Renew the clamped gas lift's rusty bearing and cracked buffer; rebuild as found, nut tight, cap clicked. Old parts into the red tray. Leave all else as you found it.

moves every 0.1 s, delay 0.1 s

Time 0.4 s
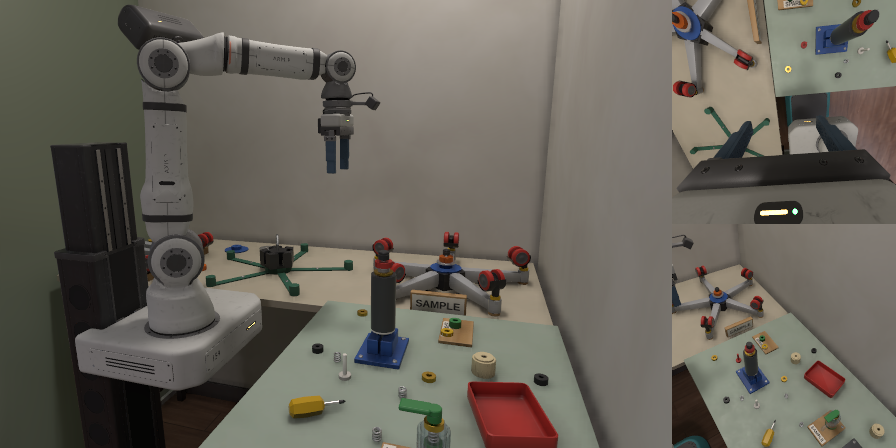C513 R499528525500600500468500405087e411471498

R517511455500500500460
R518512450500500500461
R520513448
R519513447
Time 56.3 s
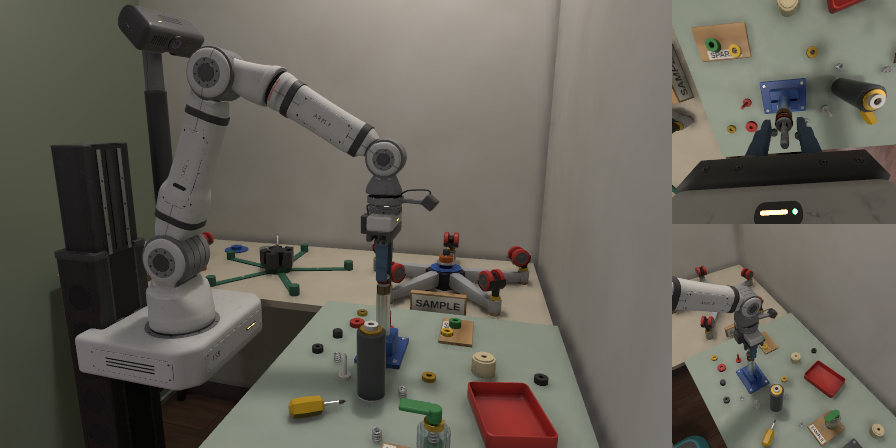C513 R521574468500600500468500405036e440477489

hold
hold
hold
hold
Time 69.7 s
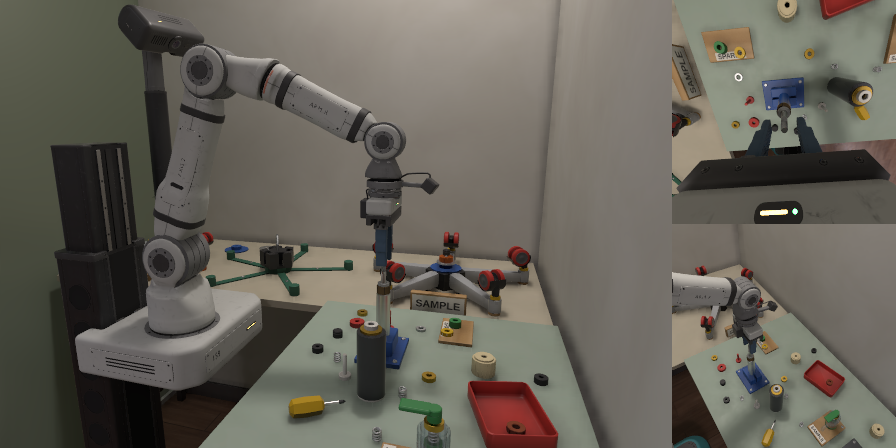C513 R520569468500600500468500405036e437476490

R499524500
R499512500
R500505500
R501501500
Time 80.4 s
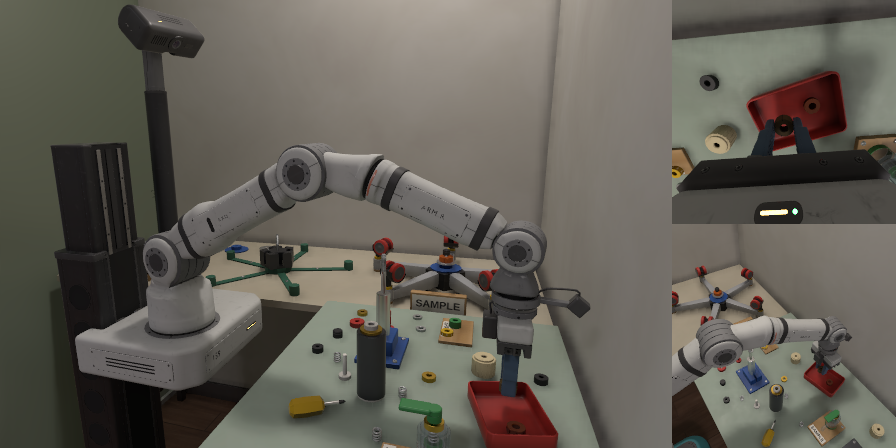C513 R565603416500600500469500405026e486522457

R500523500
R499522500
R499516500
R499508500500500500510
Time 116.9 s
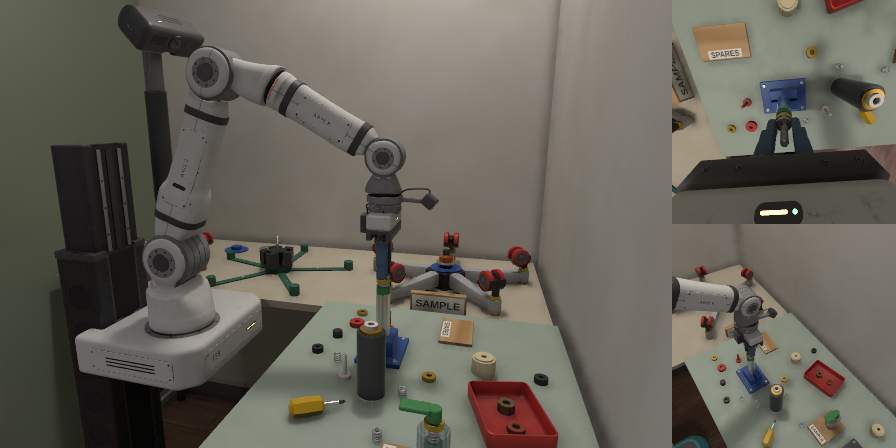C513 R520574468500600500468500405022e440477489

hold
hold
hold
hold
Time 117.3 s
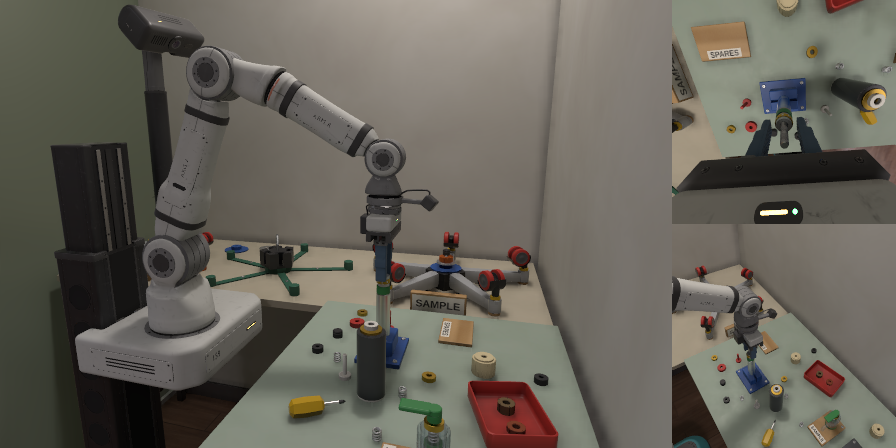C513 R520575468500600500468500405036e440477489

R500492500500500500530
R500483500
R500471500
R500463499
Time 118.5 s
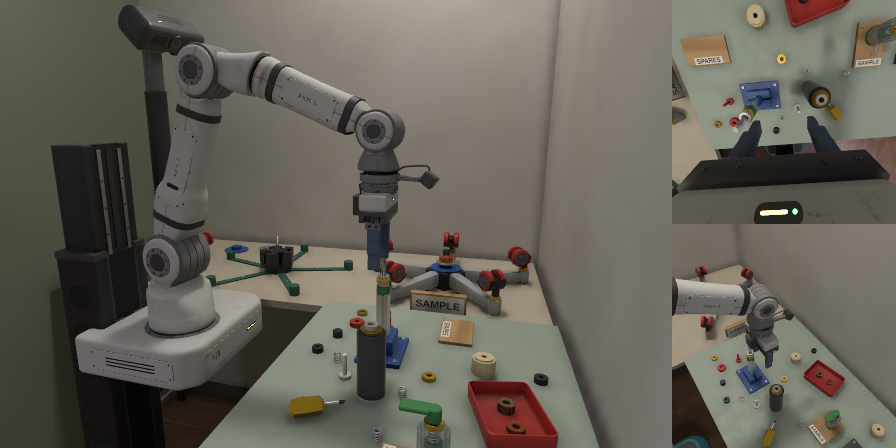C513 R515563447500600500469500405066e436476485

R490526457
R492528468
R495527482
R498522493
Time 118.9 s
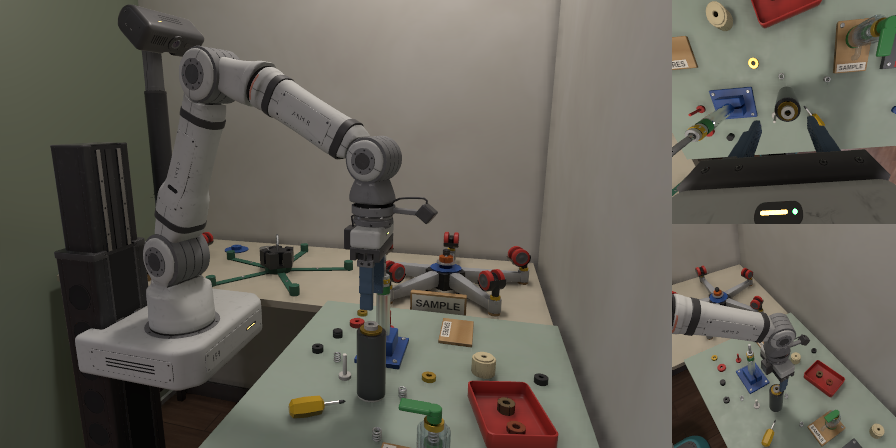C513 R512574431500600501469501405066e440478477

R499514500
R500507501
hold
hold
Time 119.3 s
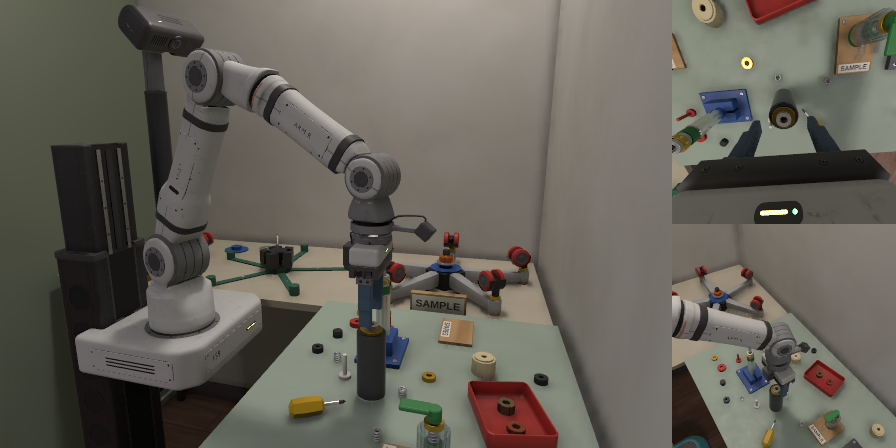C513 R511579430500600500469500405066e442480475

hold
R500505500
R500512500
R500522500
R500527500
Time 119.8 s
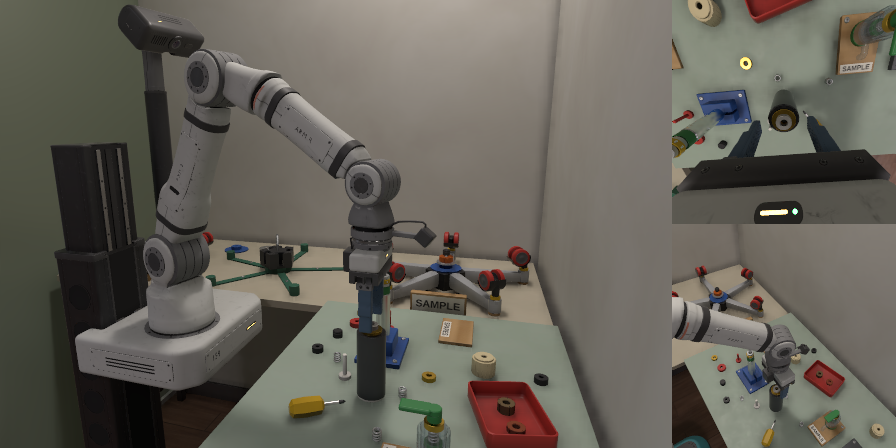C513 R511582430500600500468500405066e443480475

R500525500
R499518501
R499510501
R500504500
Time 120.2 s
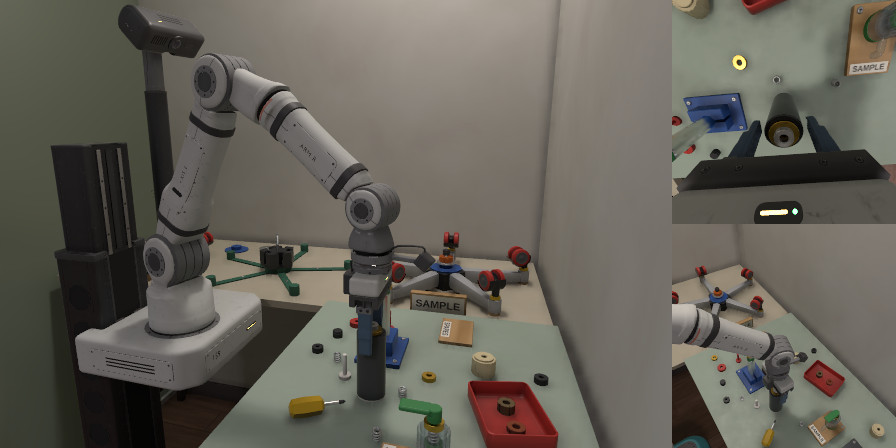C513 R511591430500600500468500405066e447482472

hold
R500500500
R500500500500500500460
R500500500500500500460
R500500500500500500460
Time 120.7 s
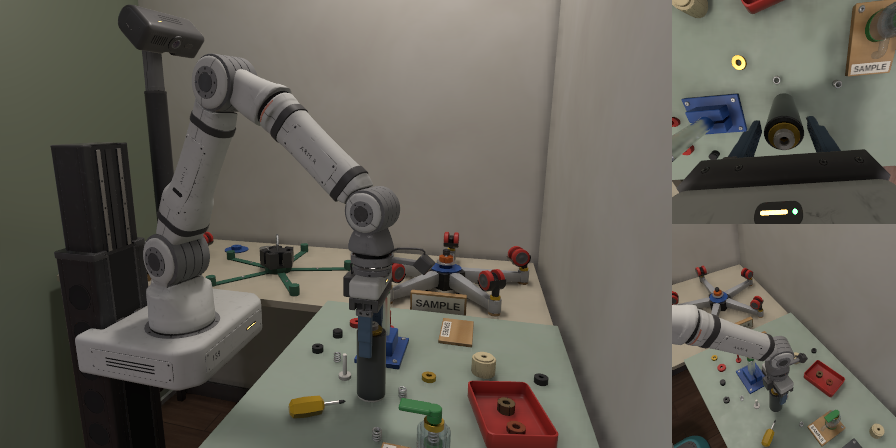C513 R511592430500600500468500405066e447482472

R499500500500500500460
R500500500500500500460
R500500500500500500490
R500500500500500500490
R500500500500500500490
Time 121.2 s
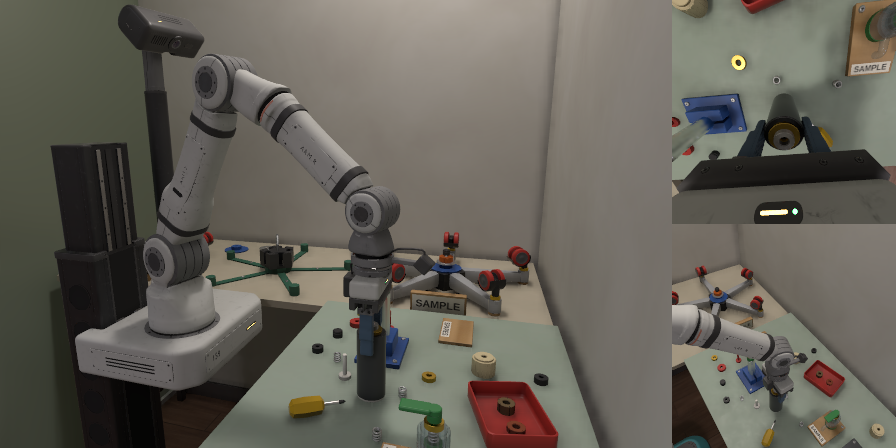C513 R511592430500600500468500405050e447483472

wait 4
R500495500
R500488500
R500477500
R500469501
R501458503
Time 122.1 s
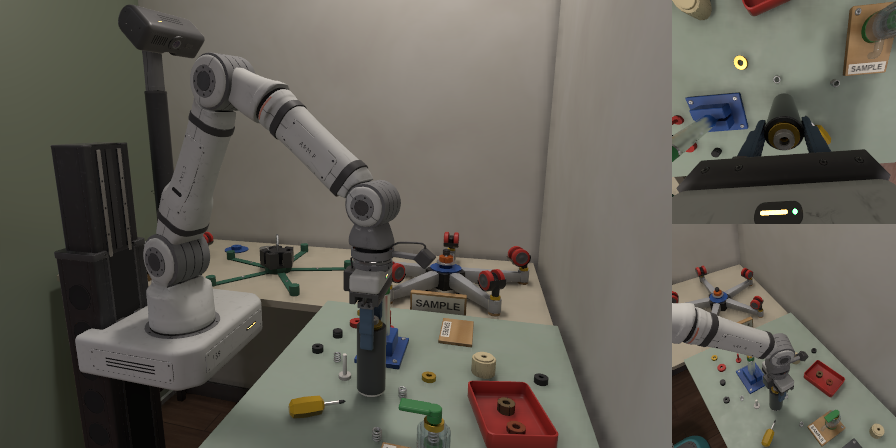C513 R511588430500600500468500405050e446482473

R502451505
R503446509
R504446514
R505446521
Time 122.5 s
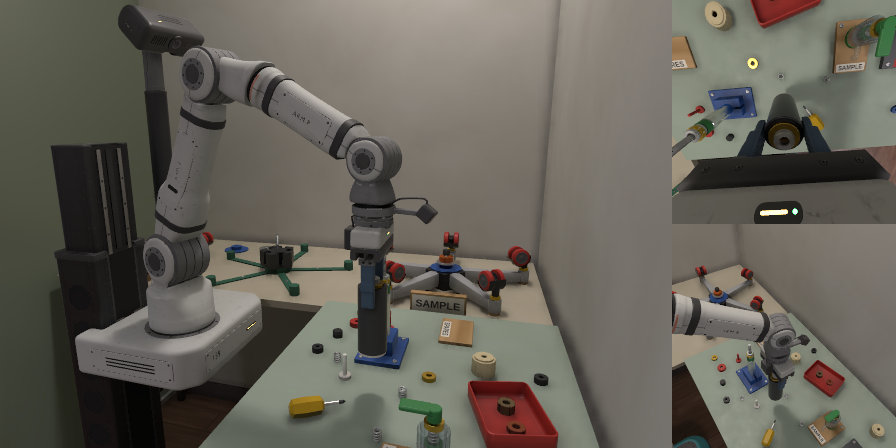C513 R512570433500600500468500405050e439478478

R506449527
R508454533
R510459538
R511464542
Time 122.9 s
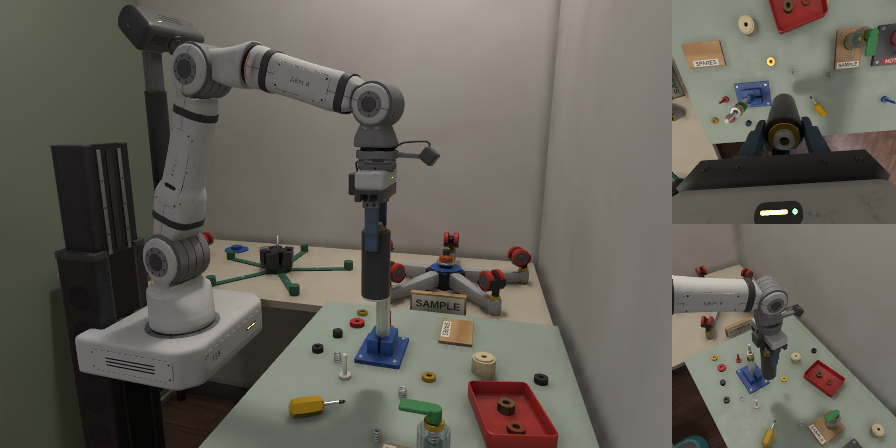C513 R514549443500600500469500405050e434475484

R510468542
R509474537
R508480531
R506488523
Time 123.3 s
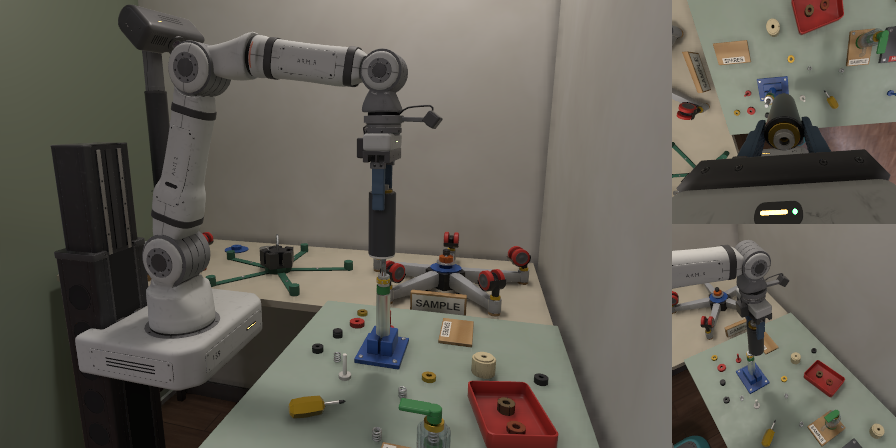C513 R518536460500600500469500405050e431474489

R504496517
R502505511
R501511506
R500510502
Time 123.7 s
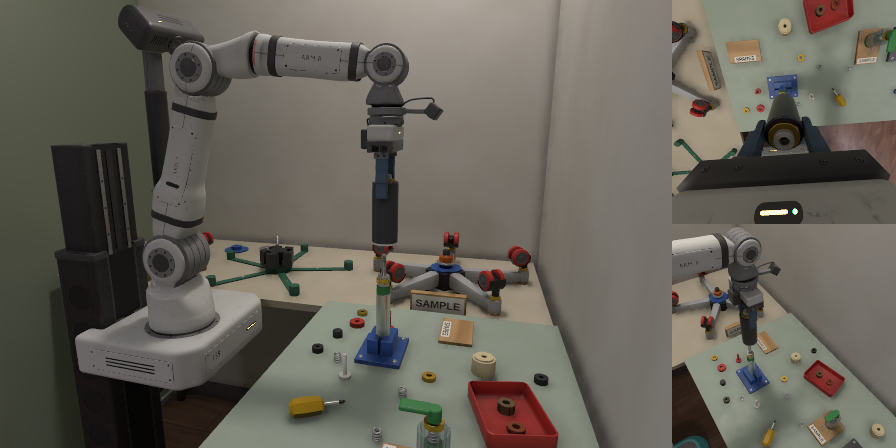C513 R520534467500600500469500405050e431474491

R499505500
R499501500
R500499500
hold
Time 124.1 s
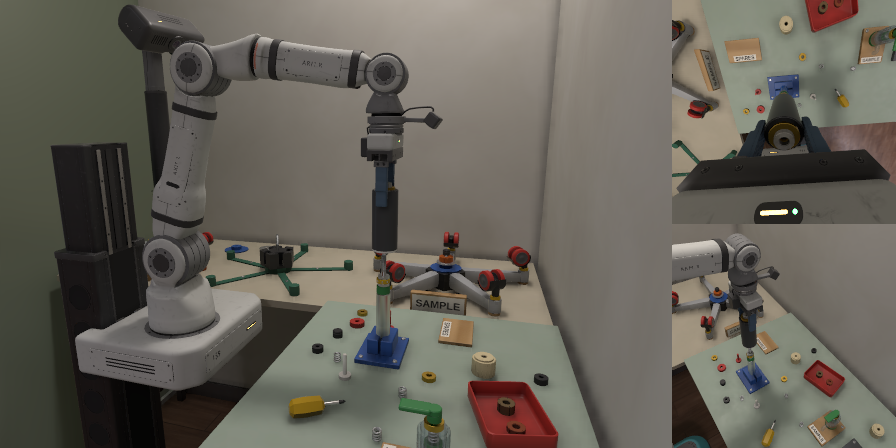C513 R520538468500600500469500405050e431474491

hold
R499504500
R499510500
R499518500
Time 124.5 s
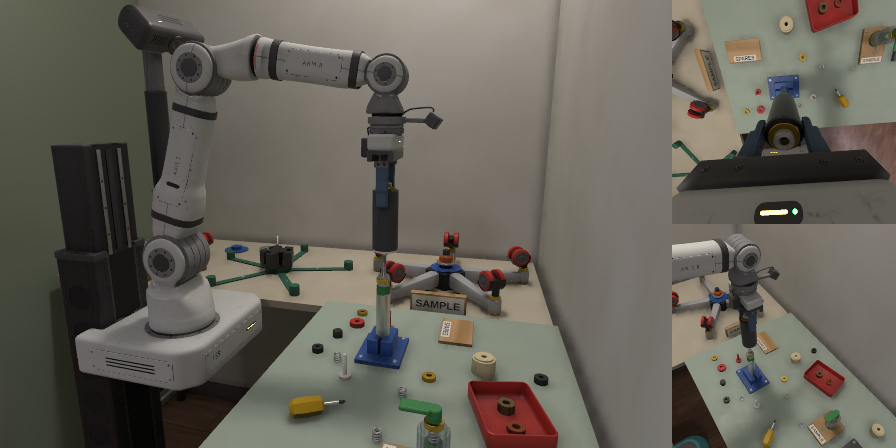C513 R520538468500600500469500405050e432474491

R499523500
R499526500
R499526500
R500526500
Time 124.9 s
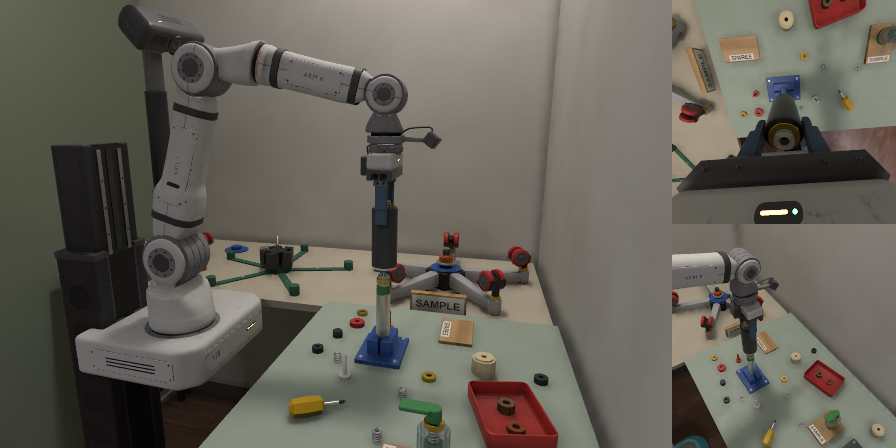C513 R520548468500600500469500405050e432474491

R499527501
R499527501
R499526500
R500523500
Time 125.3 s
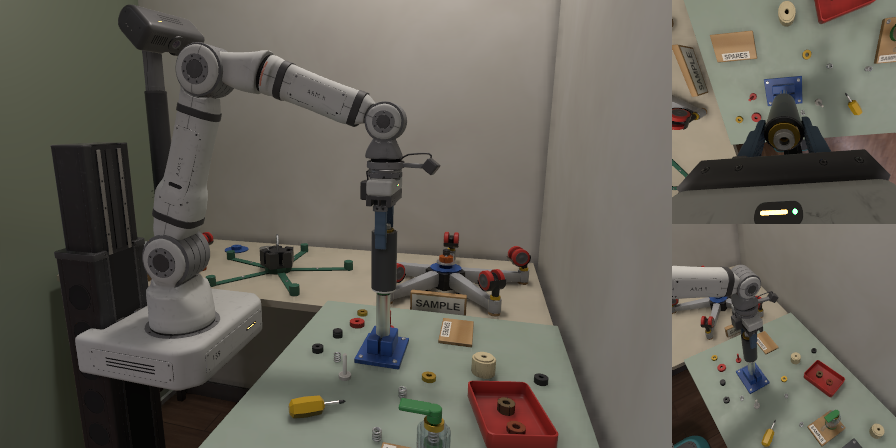C513 R520559468500600500469500405050e435475490

R499520500
R499515501
R499512500
R500510500
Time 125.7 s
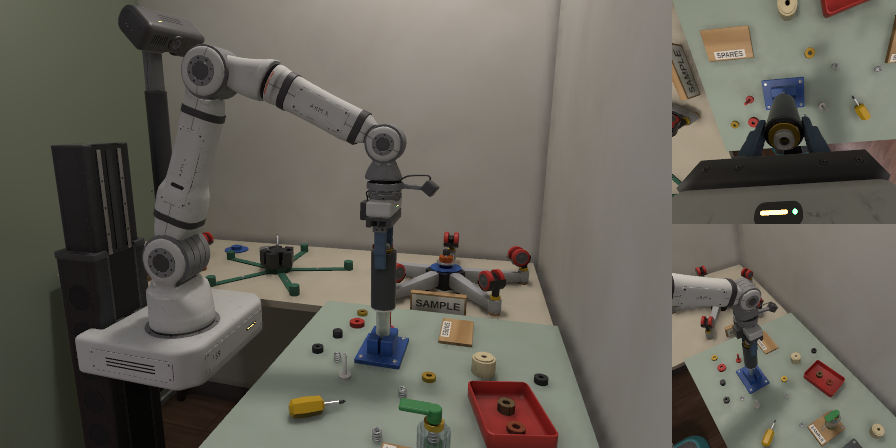C513 R520568468500600500468500405050e438476490

R500509500
R500509500
R499509500
R500509500
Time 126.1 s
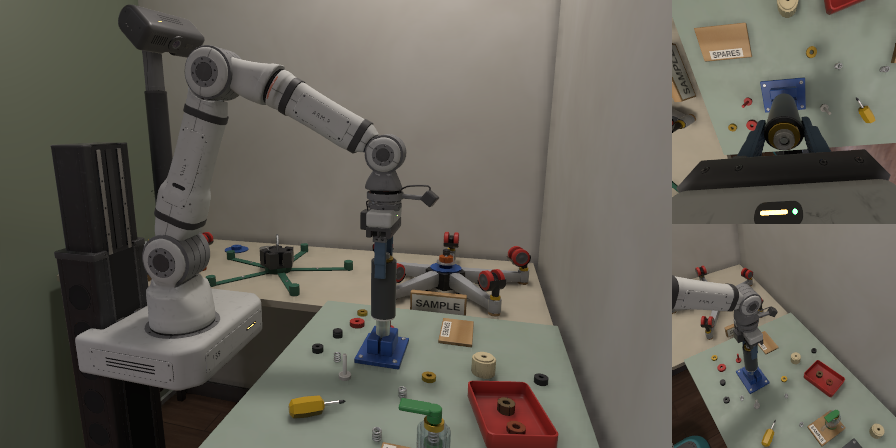C513 R520573468500600500468500405050e439476489

R499509500
R500509500
R499508500
R500506500
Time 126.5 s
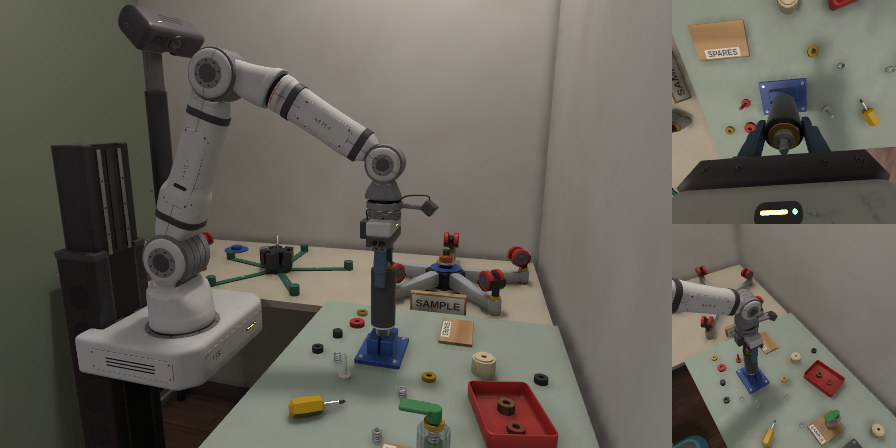C513 R520578468500600500468500405050e441477489

R500504500500500500516
hold
hold
hold
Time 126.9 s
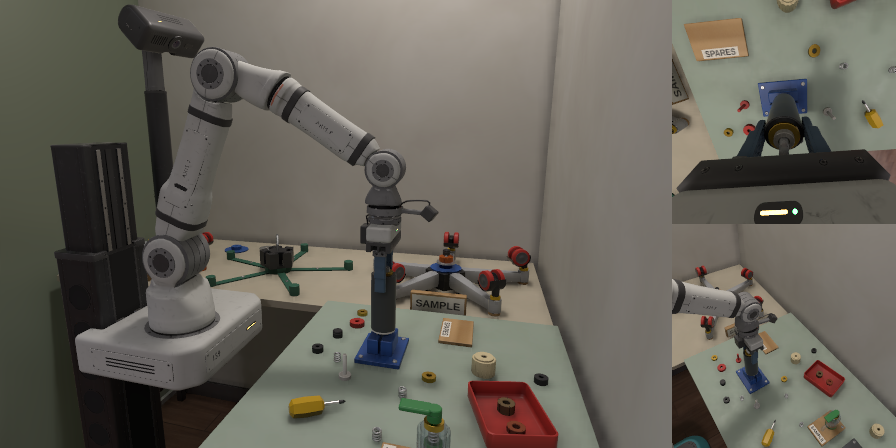C513 R520579468500600500468500405054e442477488

hold
hold
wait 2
R500492500
R500482500
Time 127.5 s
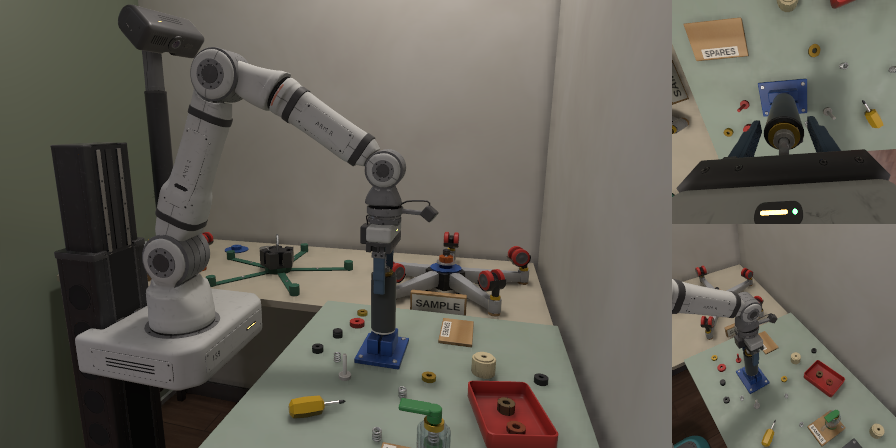C513 R520579468500600500468500405066e442477488

R500466500
R500456501
R499455502
R498461506500500500481
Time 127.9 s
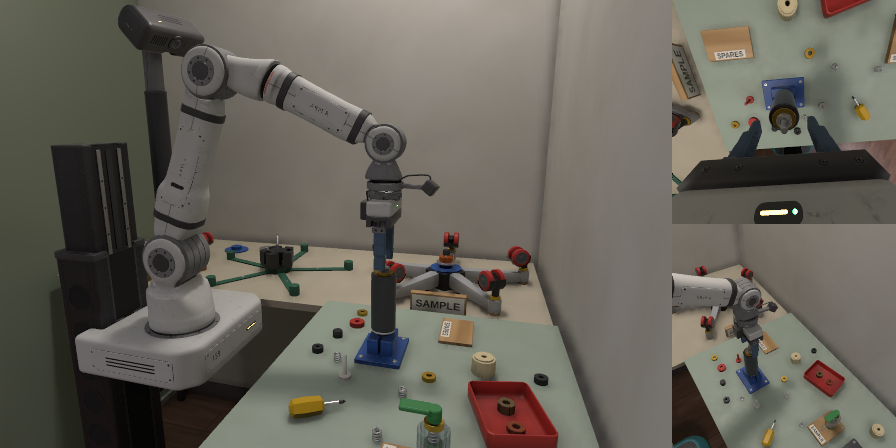C513 R520565468500600500469500405066e437476490

R494472518
R489482532
R484497544
R483511548
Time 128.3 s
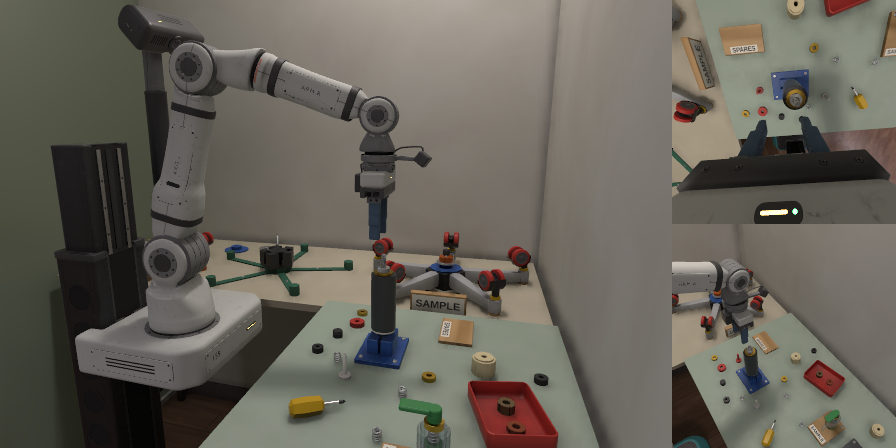C513 R517555477500600500469500405047e431474493

R484528544
R487540537500500500500
R490550527
R493555520
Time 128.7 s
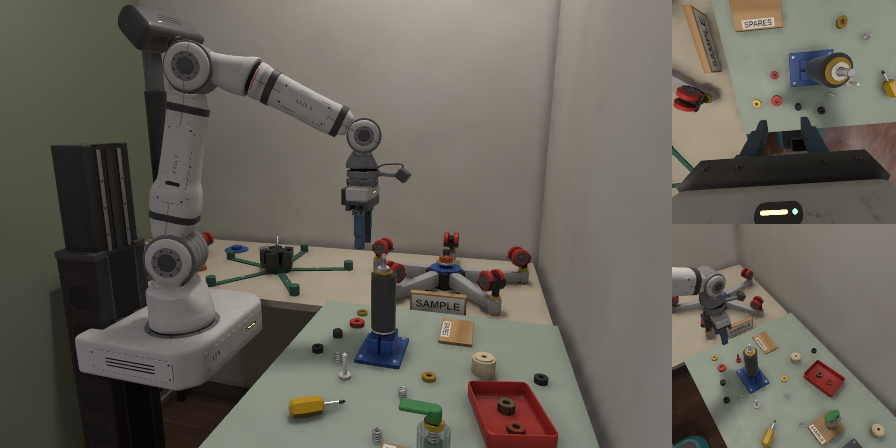C513 R511567494500600500468500405047e426473496

R495557513
R496558509
R498557505
R499554503
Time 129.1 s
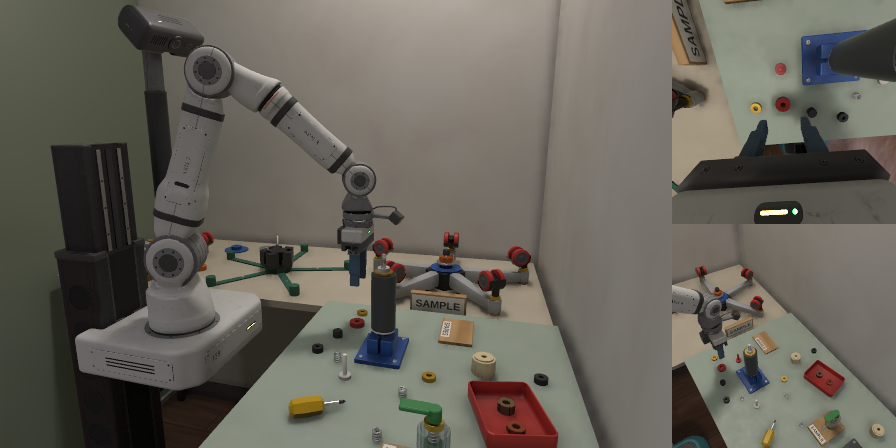C513 R509591499500600500468500405047e435475498

R499544501
R499532500
R499518500
R500508500
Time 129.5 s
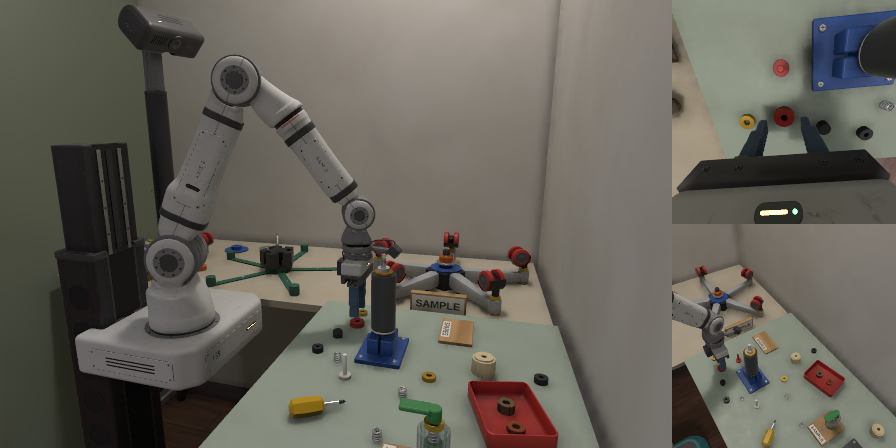C513 R509608499500600500468500405047e448479498

R500502500
hold
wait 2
R500505500
R500511500
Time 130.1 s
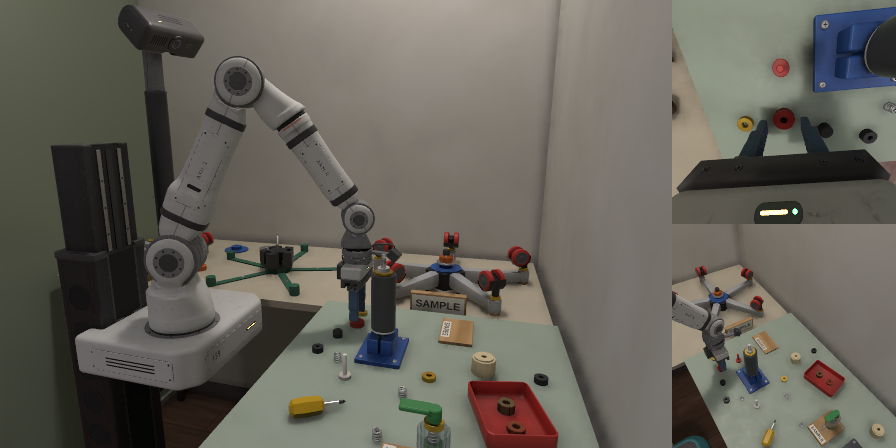C513 R509609499500600500468500405047e450480498

R500513500
R500510500
R499507500
R499505500
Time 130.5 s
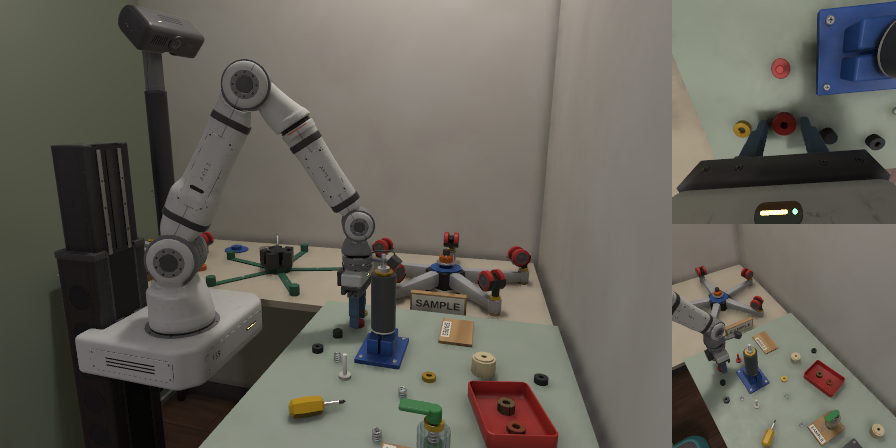C513 R509613499500600500468500405047e453482498

R500503500
hold
R500501500
R500500500500500500460
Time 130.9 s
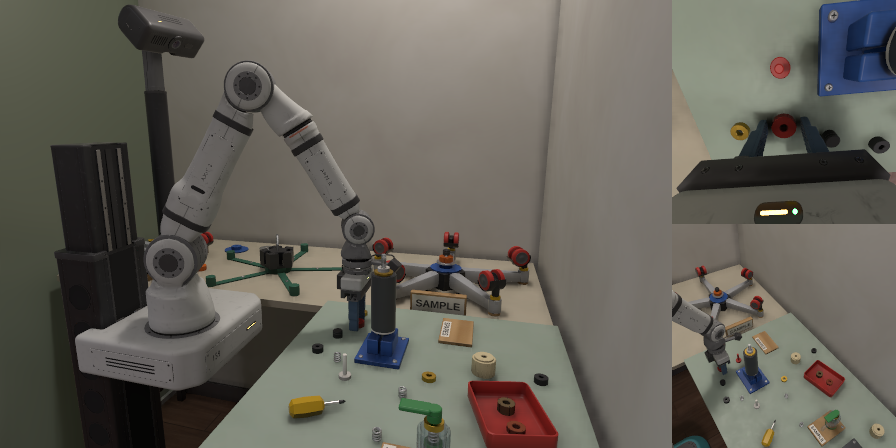C513 R509615499500600500468500405047e454482498

R500500500500500500460
R500500500500500500460
R500500500500500500464
hold
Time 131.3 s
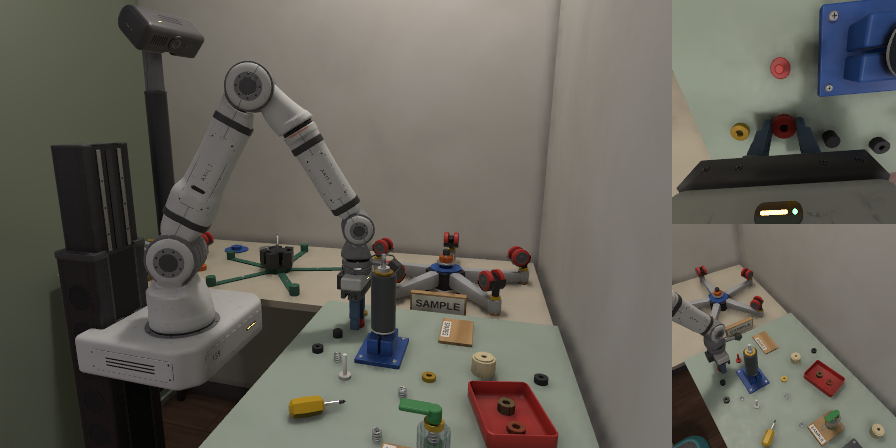C513 R509615499500600500468500405033e455482498

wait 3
R500493500
R500483500
R500469500
R500458499
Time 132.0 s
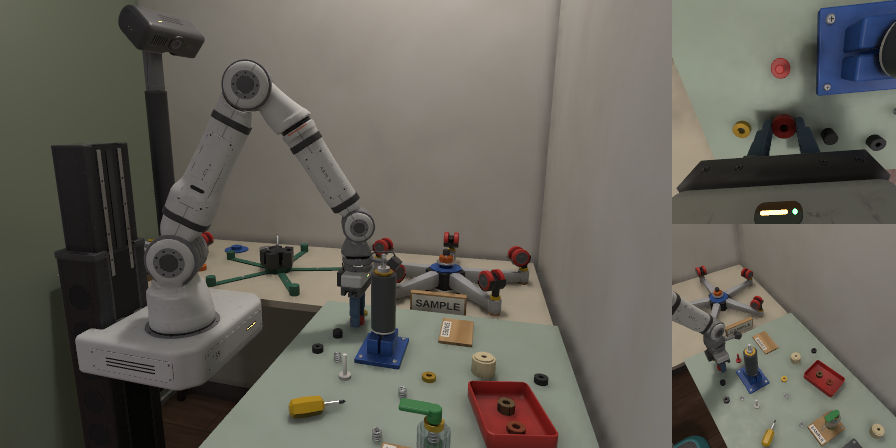C513 R509612499500600500468500405033e452481498

R501450498
R502446496
R503445493
R504445490
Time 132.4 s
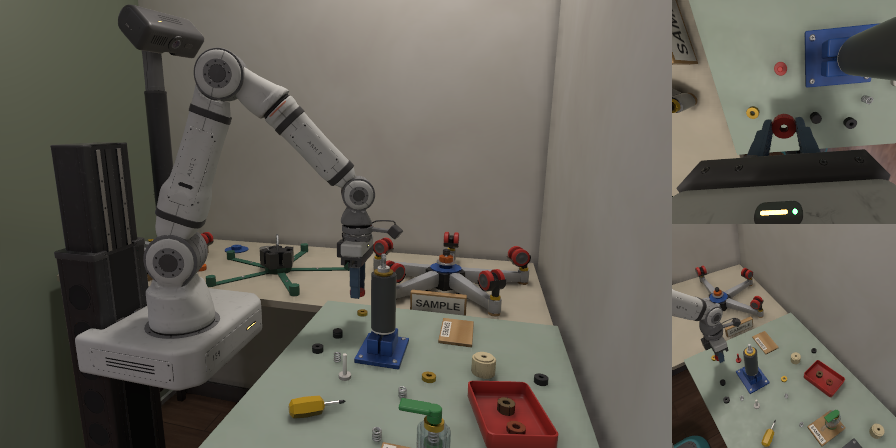C513 R510593499501600500468500405033e438476498

R506447486
R507449482
R510454474
R512460466
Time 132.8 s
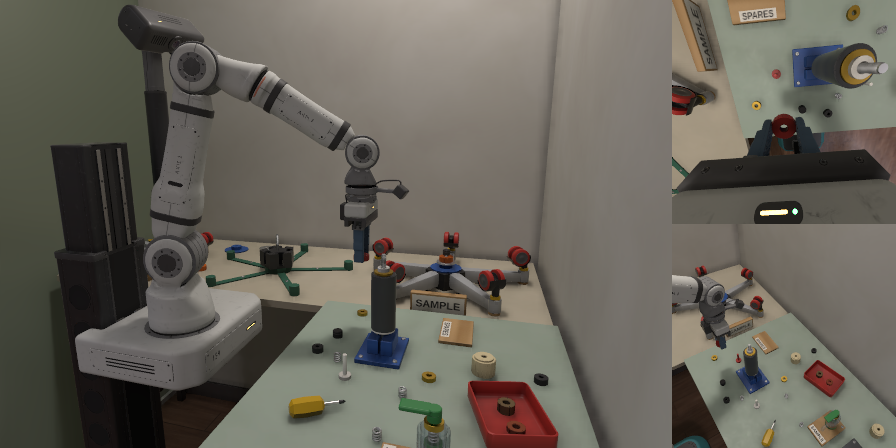C513 R511571493500600500468500405033e428473496

R515469459
R516478456
R515488459
R512496467
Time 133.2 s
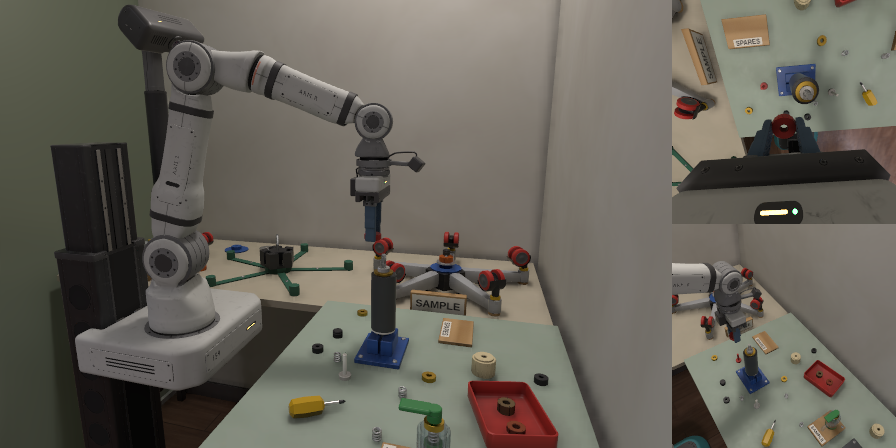C513 R517557478500600501469501405033e430474493

R508507479
R504514490
R501514496
R500507499
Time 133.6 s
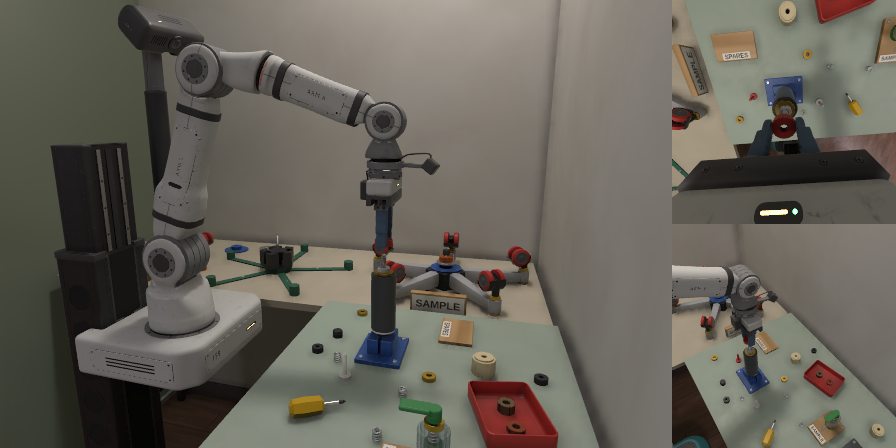C513 R520559468500600500468500405033e435475490

R500502500
hold
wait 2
R499501500
R499503500
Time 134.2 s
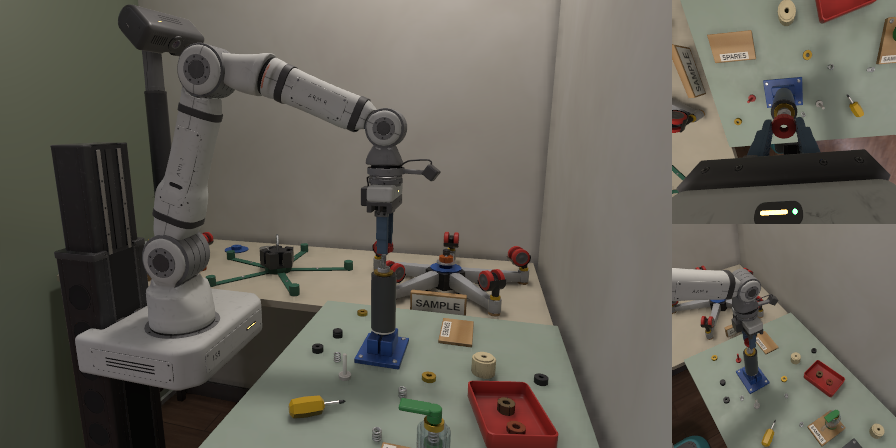C513 R521561468500600500468500405033e435475490

R499505500
R500505501
R500505501
R500505500
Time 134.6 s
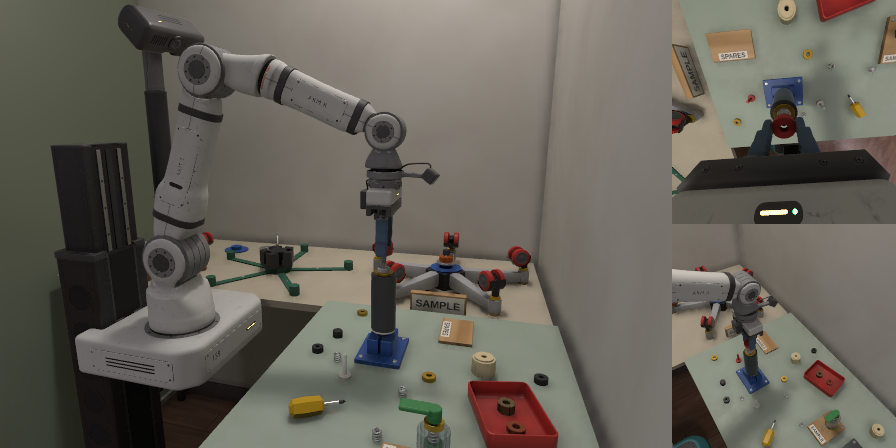C513 R520563468500600500468500405033e436475490

R500506500
R500506500
R500505500
R500505500
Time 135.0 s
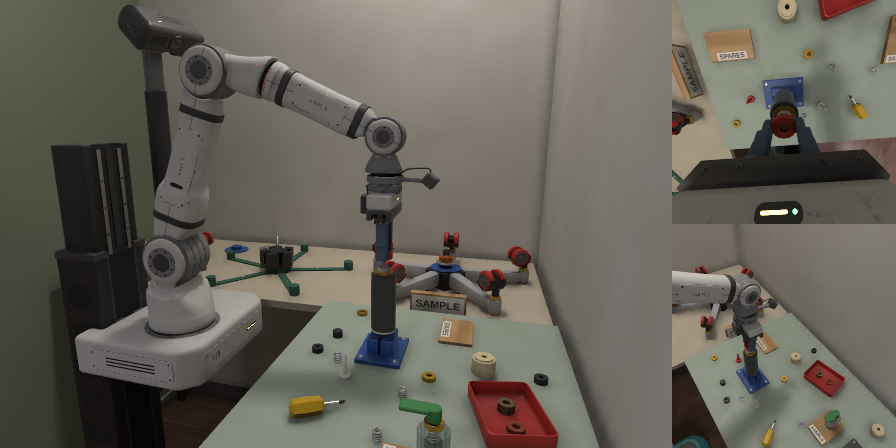C513 R520565468500600500468500405033e436475490

R500506500
R500506500
R500504500
hold
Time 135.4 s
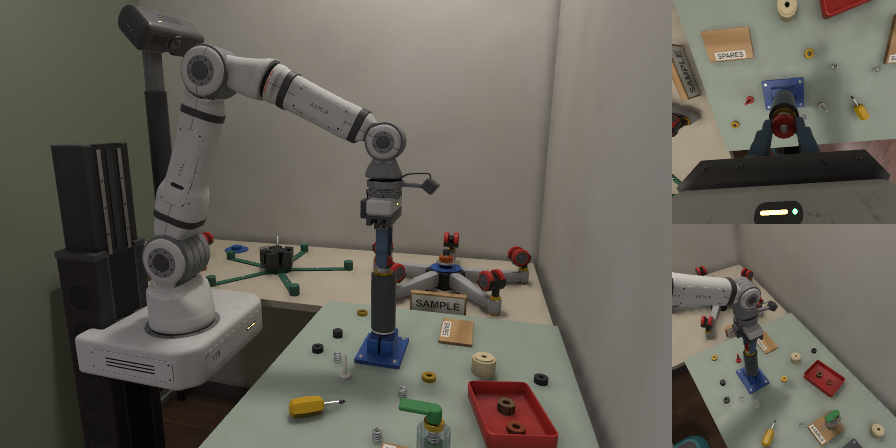C513 R520567468500600500468500405033e437476490

hold
R500501500500523500500
R500501500500546500500
R500501500500557500500
